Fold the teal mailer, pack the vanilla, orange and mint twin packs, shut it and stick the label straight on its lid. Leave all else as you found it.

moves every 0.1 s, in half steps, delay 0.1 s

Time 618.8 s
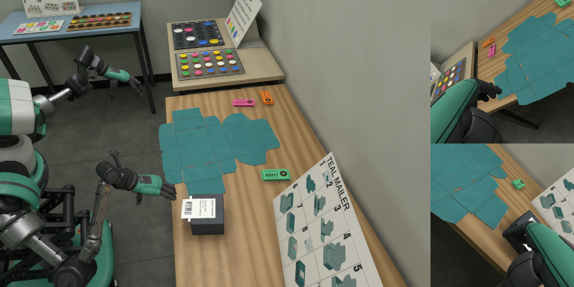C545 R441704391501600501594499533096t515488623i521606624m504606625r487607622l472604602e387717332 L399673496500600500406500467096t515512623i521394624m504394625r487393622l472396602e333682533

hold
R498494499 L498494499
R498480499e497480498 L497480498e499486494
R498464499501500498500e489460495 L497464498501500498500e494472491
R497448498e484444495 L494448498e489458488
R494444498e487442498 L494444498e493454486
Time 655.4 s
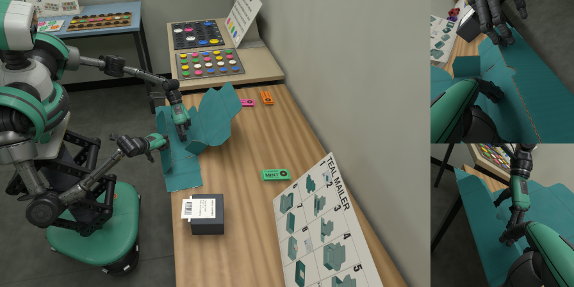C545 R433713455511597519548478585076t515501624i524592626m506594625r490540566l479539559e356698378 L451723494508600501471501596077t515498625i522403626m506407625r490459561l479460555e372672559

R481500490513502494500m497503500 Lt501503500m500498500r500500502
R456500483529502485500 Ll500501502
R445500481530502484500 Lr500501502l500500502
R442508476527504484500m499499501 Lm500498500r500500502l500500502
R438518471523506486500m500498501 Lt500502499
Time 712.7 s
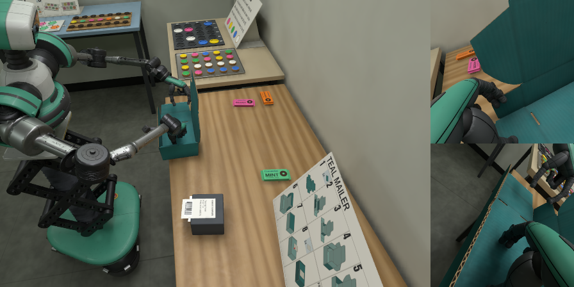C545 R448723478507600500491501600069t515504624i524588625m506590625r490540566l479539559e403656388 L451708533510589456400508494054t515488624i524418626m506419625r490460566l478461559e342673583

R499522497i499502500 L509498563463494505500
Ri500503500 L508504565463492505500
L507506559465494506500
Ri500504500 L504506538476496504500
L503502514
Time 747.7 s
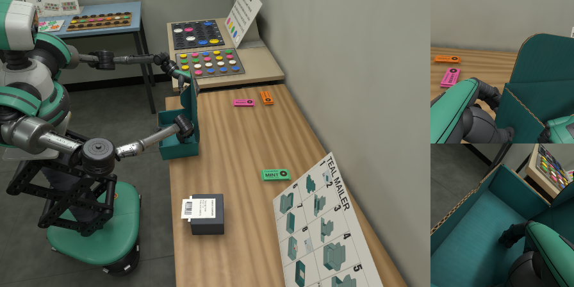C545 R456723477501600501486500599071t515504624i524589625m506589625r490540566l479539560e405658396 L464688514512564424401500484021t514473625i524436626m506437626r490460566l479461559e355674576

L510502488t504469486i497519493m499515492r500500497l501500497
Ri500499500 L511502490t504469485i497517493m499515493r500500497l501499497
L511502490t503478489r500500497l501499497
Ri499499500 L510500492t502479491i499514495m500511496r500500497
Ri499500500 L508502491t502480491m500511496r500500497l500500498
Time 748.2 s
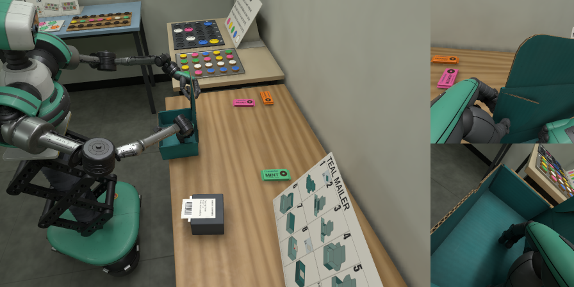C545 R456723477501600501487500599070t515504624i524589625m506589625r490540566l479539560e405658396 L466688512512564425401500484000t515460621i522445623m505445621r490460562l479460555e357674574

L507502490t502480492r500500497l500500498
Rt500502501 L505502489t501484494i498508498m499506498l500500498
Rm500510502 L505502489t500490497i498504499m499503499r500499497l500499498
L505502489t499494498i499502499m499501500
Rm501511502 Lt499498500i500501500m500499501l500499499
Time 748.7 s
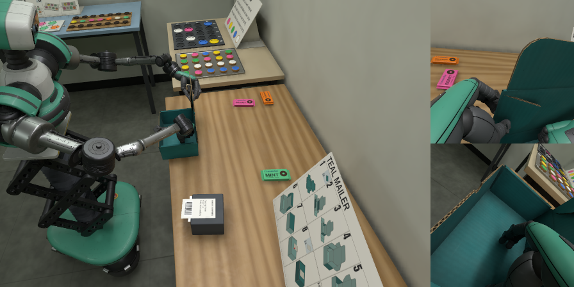C545 R456723478501600500487500599069t515504625i523589625m505588625r490540566l479539560e405658396 L467688512512564425401500484001t514462622i523446624m506445623r490459558l479459552e358674574

L504504491500500500500t500501501i501500500m500499501r500499499l500499499
Rt500501500m501511502 Lt501503501
Lt501501500i500502500m500501500r500498500l500500501
Lt501500500i500501500r500499501
Rt499500499 Lr500500502l501501502
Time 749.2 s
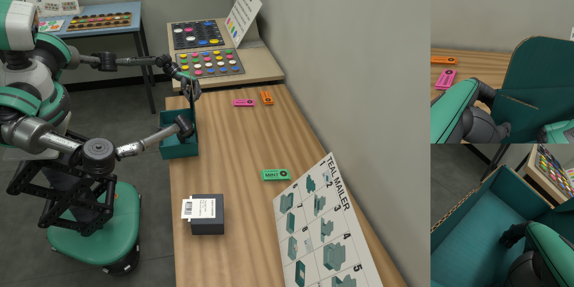C545 R456723477501600500487500599069t515506625i523589625m506590625r490540566l479539560e405658396 L467688511512564425401500484006t512466623i524445625m506444624r490458557l478458551e359674573

hold
Rt499499499m501510502 L503504499t500499500i500501500r500500499l500499500
L502504501t500500499i500499500m500499500l499499499
L501504503t500501500
L501502503t500502500i500498500m500498500
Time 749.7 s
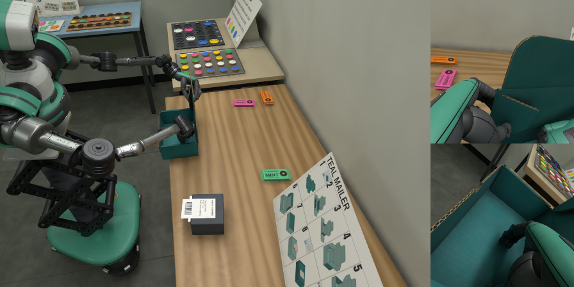C545 R457723477501600501487499599069t515505624i523589625m506589625r490540566l479539560e405658396 L467688511512564424401500484009t512467623i524443625m506443624r490458557l478458552e359674573

L501502506t500502500i500498500m500497500
Rt500499501m501511502 L500502507t501505500i500494500m500493500r500500501l501501501
L499502509t502512500i500485499m500486500r500502503l501502503
L499502509t503519501i500480499m500483501r500502506l500501502
L498502511t504525500i499480500m500482501l501502503
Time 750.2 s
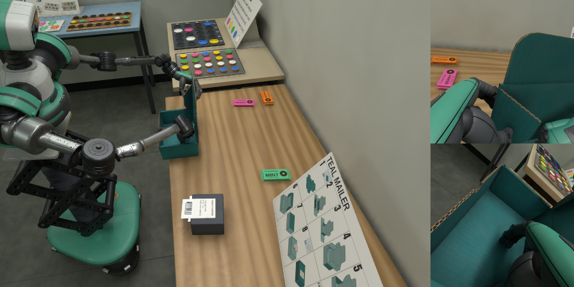C545 R457723477501600501488499599069t515505625i523589625m506589626r490540566l479539560e405658396 L466688512512564425401500484024t512475623i524435625m506434625r490458558l478460553e358674574

L498502511t504523499r500501503l501502503
L497500515t503516498m500493500r500500502
Rm502511501 L499500521t500502500r500500502l500500502
L499500523t499493501
Rt500498499 L498502525t498491501r500500502l500500501
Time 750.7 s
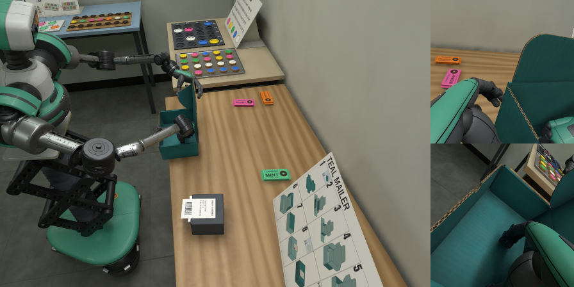C545 R457723477501600501488500599069t515505625i523589625m506589625r490540566l479539560e405658396 L465688516513564425401500484071t516502623i523416625m506416625r490460564l479462557e356674576

L499502538t499493501l500500501
Rm501511501 L501502553
L503492569503502499500t500497500l500499501
L505476573509502501500t500497500
Ri501500500 L507440555520504499500
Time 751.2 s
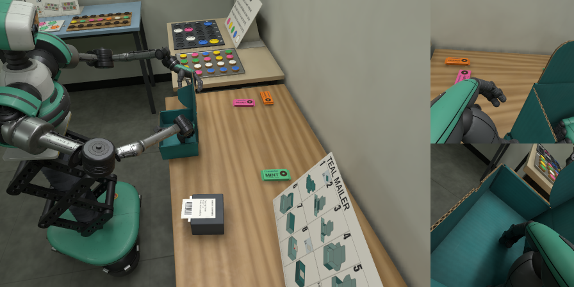C545 R457723477501600501488499599071t515504624i523589625m507590625r490540566l479539560e405658396 L464686528512565425401501485061t515492624i523416625m506416625r490460566l478461559e353672579

L508410524530508498500e528444511
L513396499537508498500
Rt501500501 L522398485539504499500
L534410470539502499500
L543416459539500499500
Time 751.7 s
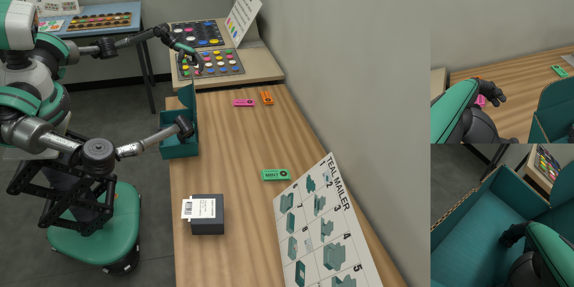C545 R457723477501600501488499599071t515504624i524589625m507590625r490540566l479539560e405658396 L467664532510584446401506490060t515491624i523416625m506416625r490460566l478461559e361660580

Rm501510502 L550422449542498499500
L551424445542496499500
Rm500510502 L550440435540496500500
Rt501500500 L548458424539496502500
L546484408538496504500
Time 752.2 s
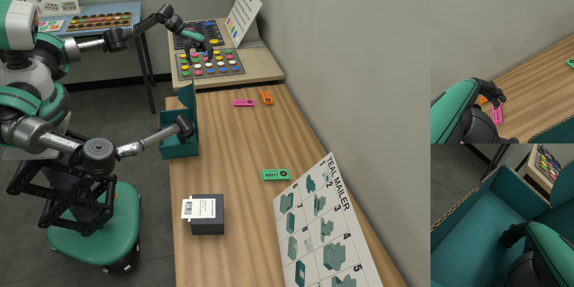C545 R457723477501600500488500599071t515504625i524589625m506590625r490540566l479539560e405658396 L479646519511597479401509491060t515491624i523416625m506416625r490460566l478461559e380643564

Rt501501500 L540502402538496504500
L527510429527498503500
hold
hold
Rt501500499
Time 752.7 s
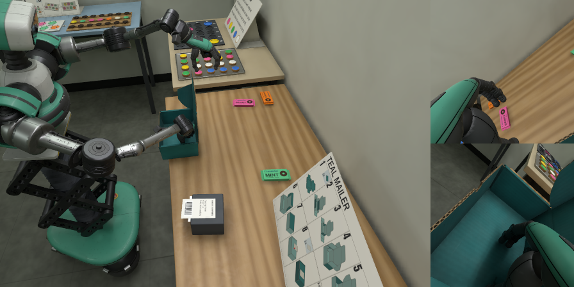C545 R457723477501600501487500599070t515504625i524589625m506590625r490540566l479539560e405658396 L485645503509600502401509491060t515491624i523416625m506416625r490460566l478461559e390633544

Rm501509502 L503504502
hold
L506504499
Rt499500501 L506504499
hold
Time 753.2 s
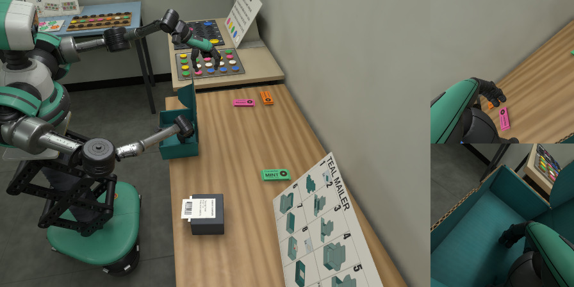C545 R457723477501600501487499599070t516505624i524589625m506590625r490540566l479539560e405658396 L485646503509600501401509491060t515491624i523416625m506416625r490460566l478461559e390633544

hold
Rt499499500
hold
L503516499e498502506
L499542490500504500500e496518514
L491554485
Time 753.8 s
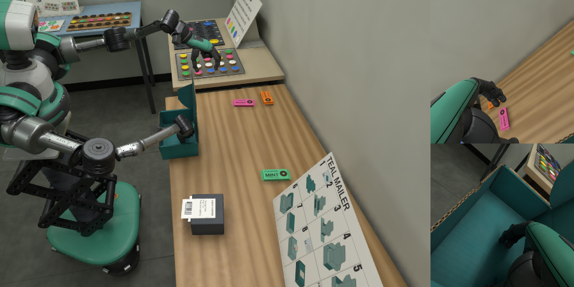C545 R457723477501600501488499599069t515505625i524589625m506589625r490540566l479539560e405658396 L485647503509600501401509491060t515491624i523416625m506416625r490460566l478461559e390633544

L478548486500504500500
L465528491
L452514493
Rt498499500 L445506493498502499500
Rm501510501 L442512493499502497500
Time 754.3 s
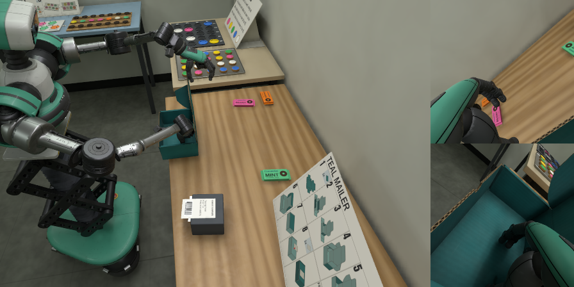C545 R457723477501600501488499599070t515505625i524589625m506589625r490540566l479539560e405658396 L477656500510600501401510494059t515490624i523416625m506416625r490460566l478461559e388640551

Rt498498500 L447520494501500496500t500502500
L451532494500500493500
L460544495502500489500t500505500e476526537
L471558497502500487500t500508500e475530534
L491542499500500488500t500510500
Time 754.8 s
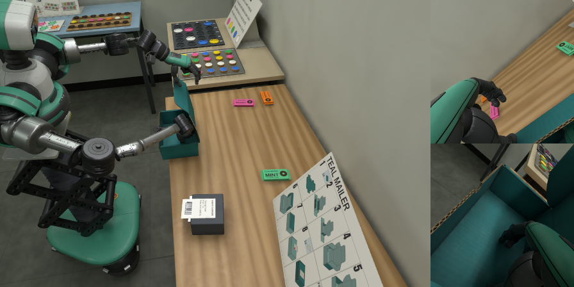C545 R456723477501600500488500599069t514505625i524589625m506590625r490540566l479539560e405658396 L464660498517599501402517494053t515484624i523416625m506416625r490460566l478461559e382646560

Rm502510502 L517500504t500511500
Rt500498499 L542458506t500511500
Ri499500500 L555436507501500503500t500510500
L551442507
L530466505
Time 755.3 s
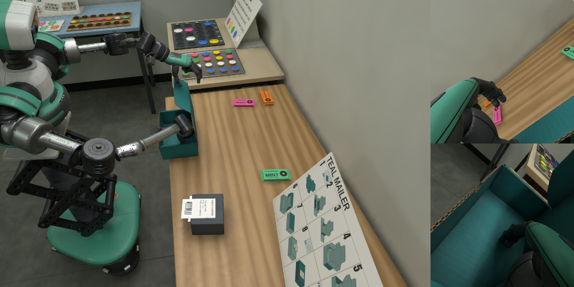C545 R457723477501600501488499599071t514503624i524589625m507590625r490540566l479539560e405658396 L468657498521598501402521494063t515494624i523416625m506416625r490460566l478461559e383645559

Rt501501501m501509502 Lt500498500
Lt500495500
Lt500495500
hold
Rt501502500 Lt500498500
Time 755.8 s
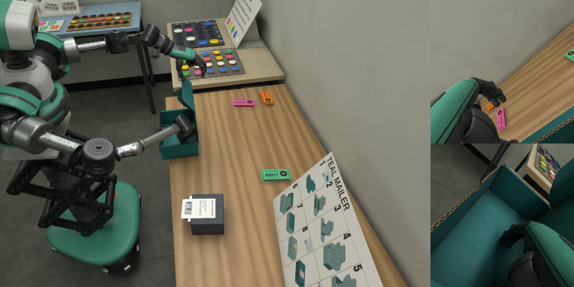C545 R457723477501600501488499599071t514503624i523589625m507590625r490540566l479539560e405658396 L471652499521598502402521494062t515493624i523416625m506416625r490460566l478461559e385642557

L503500502
hold
hold
hold
R496506495496502502500t502502500 L463492498498500506500t500499500i500501500m500501500
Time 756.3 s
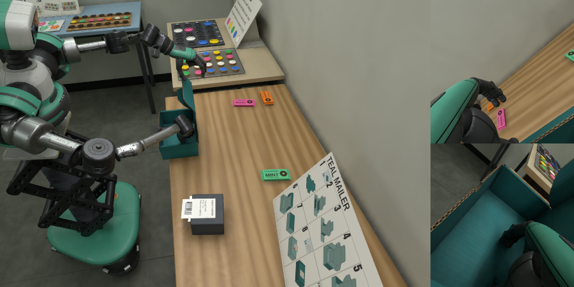C545 R457723477501600501488499599071t514503624i523589625m507590625r490540566l479539560e405658396 L471652499521598502402521494060t515491624i523416625m506416625r490460566l478461559e385642557

R498484492498508503500 L426484492500500512500e489490521
R489450491499512502500t501501500 L405486488498500513500e486490525
R483416489500514500500t499499500m500499500 L402498486498498513500e489496521
R474404485499516502500t499499500m499493499 L404516482500496512500
R473406482499518502500m499492498 L417532481500494512500
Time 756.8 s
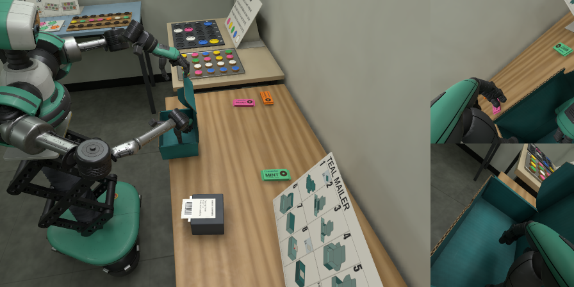C545 R454712475500600501496499600073t516505624i523589625m507597627r490540566l479539560e404654389 L452651497513599500401513493058t515490624i523416625m506416625r490460566l478461559e382641562

R477426477506520502500 L446556484500494512500
R482450469514522500500 L471580486500496512500
R487476461522524500500m500499500 L490596486500496512500
R489488455526524500500 L499602487501496510500e493540496
R489496452528524501500 L505602489500496507500e492538497
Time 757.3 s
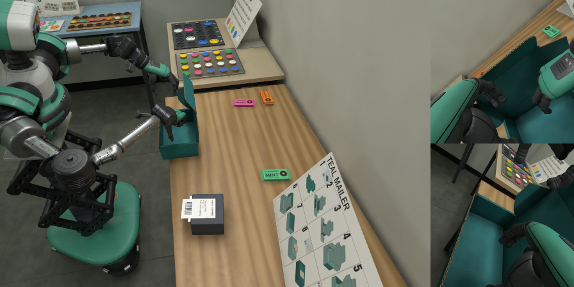C545 R449697468502599511516488598070t515504624i523589625m507590625r490540566l479539560e398647374 L441669493504600500401504489058t515490624i523416625m506416625r490460566l478461559e380649563

R490494450528524501500 L508602491498498506500e491538496
R490496453528526501500 L512604493e491542496
R489496455529526500500 L515602495e489540495
R489498455529524500500 L518602498e490540493
R490496453529524500500 L520600499e492536490
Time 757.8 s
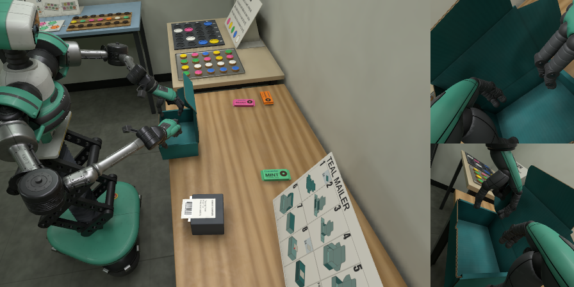C545 R447696457507593535537465586070t515504624i523589625m507589625r490540566l479539560e383649358 L444695491500600500401500488058t515490624i523416625m506416625r490460566l478461559e378659562

R487498454528524501500 L525600502
R487498454528526501500 L528598504
R488498456529526500500 L527588503500500500500
R488498456527524499500 L519576503
R490500460523520501500 L512552503500500500500
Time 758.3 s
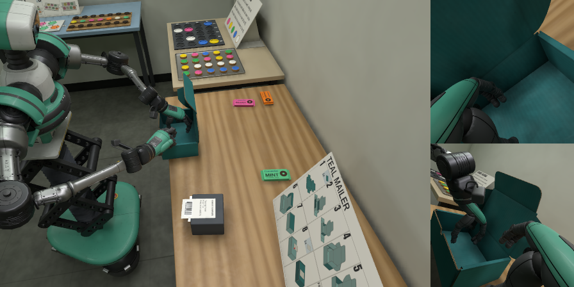C545 R444694446517582555554445564070t515504624i523589625m507589625r490540566l479539560e367648348 L451719491499600500401499488058t515490624i523416625m506416625r490460566l478461559e376668559

R490500467519518500500 L506534502499500502500
R491500473517516499500 L500524500
R498502482512510500500 L497524501499500504500
Li501499501m501497501
Li501499501
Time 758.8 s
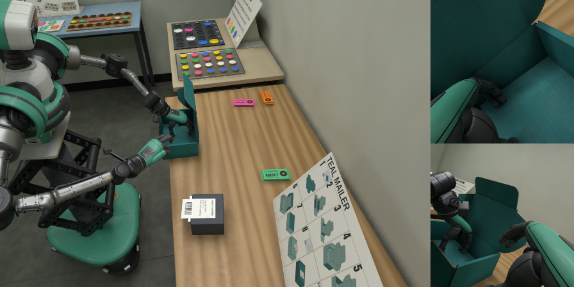C545 R442693439525573563561437549070t515504624i523589625m507589625r490540566l479539560e357648344 L452724491500600499401500487057t515490624i523417625m506418625r490460566l478461559e376670557

hold
L497526501t501499501i501498501m501497501
Lm501496501
Lt501498501i502497501
R507504500 L497526501
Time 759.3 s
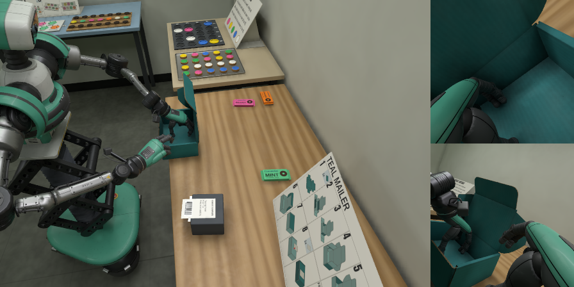C545 R442693439525573564561437548070t515504624i523589625m507589625r490540566l479539560e357648344 L452724491500600499401500487057t515490625i523418626m507417625r490460566l478461559e376671557

Li502496500
Lm500497501
R506502499
Li502496500
R511500498500504500500t500503500i500496500m500497500 Lm499497501
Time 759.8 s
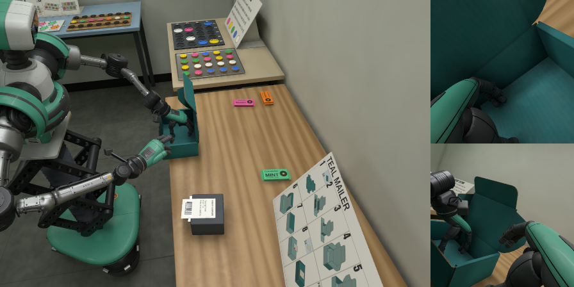C545 R443694439525573564561437548070t515504624i523589625m507589625r490540566l479539560e358648344 L452724491500600499401499487058t515490625i524417625m507417625r490460566l478461559e376670557

R534490491499516502500t500505500i500495500m500495500 Lt501498499
R556482484498526503500t500505500i501495500m500495500
R564480480497532505500t500505500i500495500m500495500 Li501497500
R560484477496532507500t500504500i500495500m500495500
R552488479493528510500t500504500m500496500 Lm500497502
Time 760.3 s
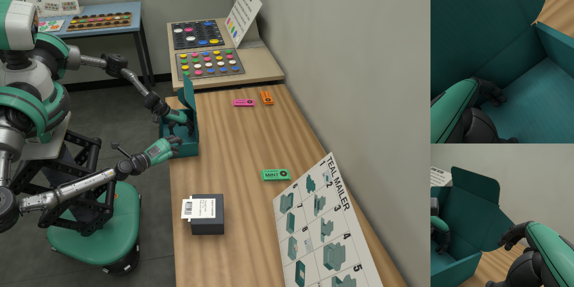C545 R453690435534575557570439537057t515510624i524582625m506583625r490540566l479539560e359649345 L452724491500600499401500488058t514490624i524416625m506416625r490460566l478461559e376671557

R546492480491526513500t500504500 Lt502498501i500497501
R535496483491522518500t500513499i500494500m500494499r500501498l500501498
R523500486491518521500t500502500i500499500m500499500r499500500l500501500
R514502490490512522500t500498500i500501500r500500501 Li500497500
R505504496489508524500l500500501 Lt503498500
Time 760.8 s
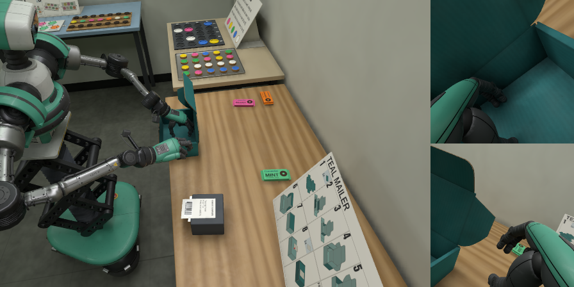C545 R461689430533583545584453526044t515519624i523577625m506578625r490540565l479540559e363647346 L452724491500600499401500488058t514490624i524416626m506417625r490460566l478461559e376671557

R497504501490504527500
R492502505490500527500 Lm501497501
R495502504493498517500
Li500498499
hold
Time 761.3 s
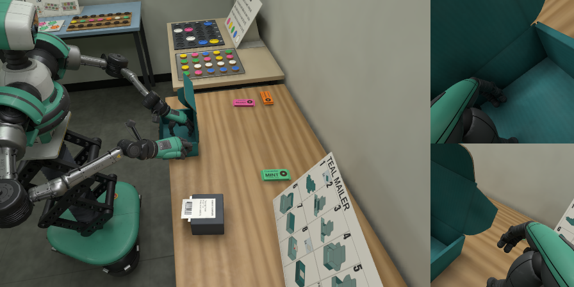C545 R459689430518591538592471527050t515514624i523579625m506579625r490540566l478539560e366646347 L452724491500600499401500488058t514490624i524416626m506416625r490460566l478461559e376671557

hold
Lt503497500i500499500m501497502
hold
R511502505505498508500 Li500500501
R526502512513496520500
R538502518520494528500 Lt503497501
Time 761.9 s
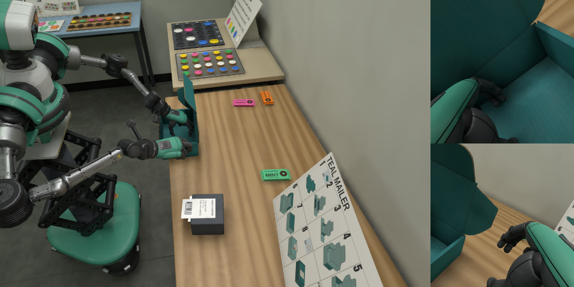C545 R459689430516591539592472527050t515514624i523579625m506579625r490540566l478539560e367646348 L452724491500600500401500488059t515490624i524415625m506417625r490460566l478461559e376670557

R542500520524492530500 Lt503497501i500501500
R541502522524492530500
R539500521524492530500 Li499501500
R543500521522494529500 Lm500496502
R552500520521498526500
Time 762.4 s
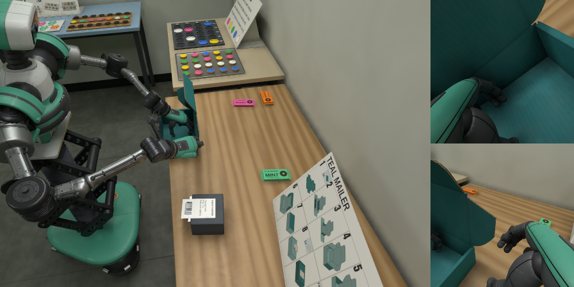C545 R467689435493584554595489530050t515514624i523579625m506579625r490540566l478539560e378653355 L452724491500600499401500488058t515490625i524416625m506417625r490460566l478461559e376670557

R568502516523508520500 Li500502500
R586504511521520511500 Li500502500
R591504514518524505500 Lt501496500m500500501
R583504526515524503500 Lt501492499i500504500m500503500r500500497l501500498
R550504537511520502500 Lm500504500
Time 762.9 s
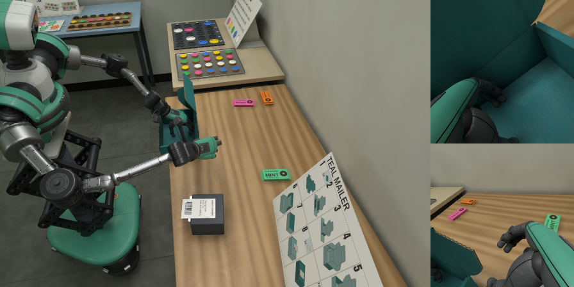C545 R484688440484568572598500522050t515514624i523579625m506579625r490540566l478539560e391659368 L452724491500600500401500488058t515490625i524416625m506417625r490460566l478461559e376670557

R504502545 Li500504500r500500497l501500497
R469500537 Lm500502500r500500497
R454502520 Lt500495500i500503500m500501500l500500498
R448504509 Lt500497500i500502500r499499498l500499498
R447506511 Lt500498500m500500501l500499499
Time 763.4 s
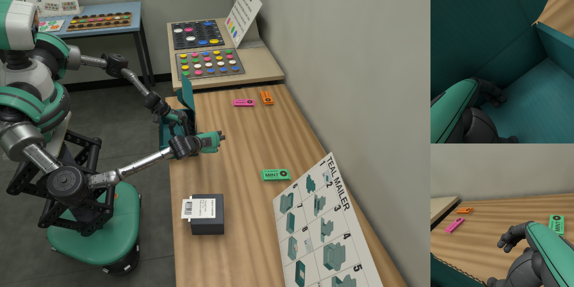C545 R485688449490564576599500513049t515515624i523579625m506579625r490540566l478539560e391660369 L452724491500600499401500488056t515488624i523416625m506418625r491460562l479461556e376671557

R451506520 Lt501499500r500499500l500500501
R458506532 Li500501500r500500502
R468502541t501497501e499490494 Lt501500500m500499500l500501502
R480500549t502496501 Lr500500502
R493498541 Ll500500502
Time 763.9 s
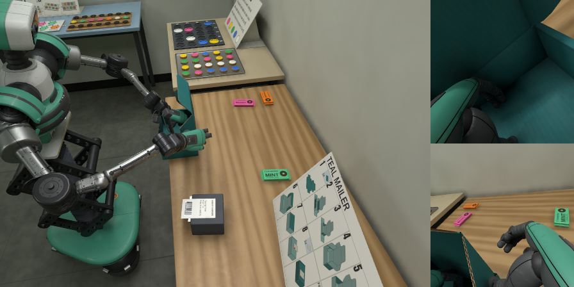C545 R473688454490564576599500513048t514516624i523579625m506579625r490540566l478539560e386658363 L452724491500600499401500487056t514488624i523416625m506418625r490460562l479461556e376671557

R499500523t503496500 Lr500500501
Lr500500501
Rt503497500
Rt503499500m500499500 Lr500500501
R505502508t501506500i500494500m500494500
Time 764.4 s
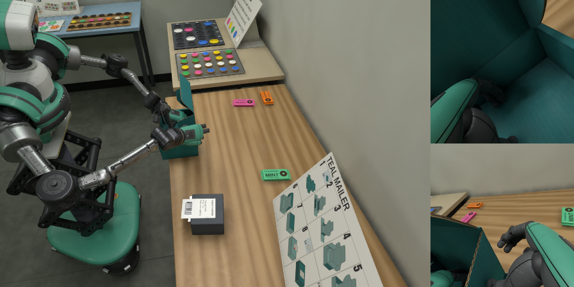C545 R471688460490564576599500513051t514513624i523579625m506579625r490540566l478539560e387658364 L452724491500600499401500488056t514488624i523416625m506418624r490460564l478461558e376671557

R503502517t501512500i500488500m500488500
R505502522t500512500i500488500m500488500
R504502524t501511500i500488500m500488500
R505502522t501511500i500501500m500495500
R505500522t502504500i500499500m500499500
